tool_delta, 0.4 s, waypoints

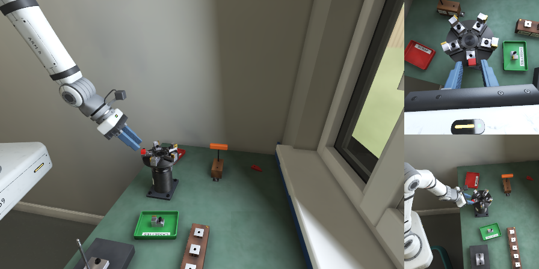R -212 312 573, 62 78 7, 13 -1 -99, 34. Base. Camera 514, 1 43 90, 100 -2 0

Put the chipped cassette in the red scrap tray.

R500499533500500500500 B500500500
